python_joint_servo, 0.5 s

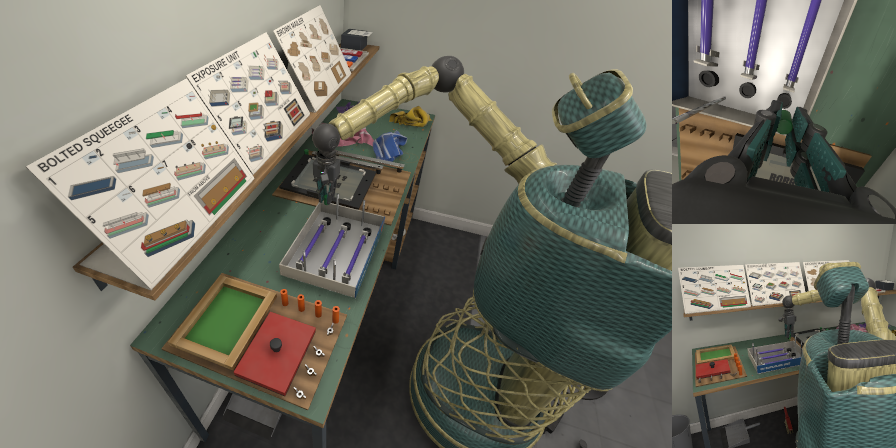R joints 122 18 62 93 -59 -74 -36, 748 45 142, 0 -1 -100, 99 15 -1, 17. Torso joints 492. Camera 242 929 937, 34 -65 -68, -88 -48 2
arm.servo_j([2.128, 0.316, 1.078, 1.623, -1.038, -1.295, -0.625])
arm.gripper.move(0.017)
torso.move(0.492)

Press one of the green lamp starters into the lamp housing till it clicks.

arm.servo_j([2.080, 0.308, 1.033, 1.650, -1.080, -1.211, -0.614])
arm.gripper.move(0.000)
